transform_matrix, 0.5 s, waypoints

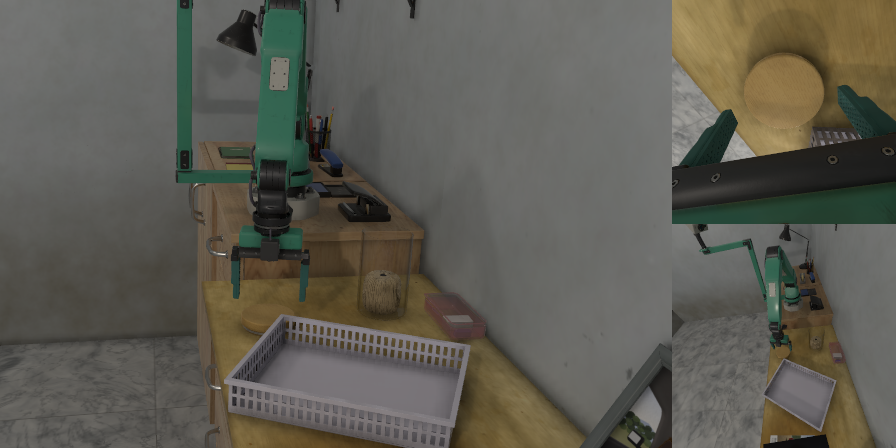R 427 -99 806, -1 0 -100, 22 97 0, 110. Camera 1659 -310 1314, -93 25 -28, 24 97 6
matrix: -0.975 0.223 -0.005 0.427 0.223 0.975 0.001 -0.099 0.005 0.000 -1.000 0.806; gripper: 0.110

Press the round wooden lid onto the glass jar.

matrix: -0.974 0.226 0.000 0.428 0.226 0.974 0.000 -0.097 0.000 0.000 -1.000 0.788
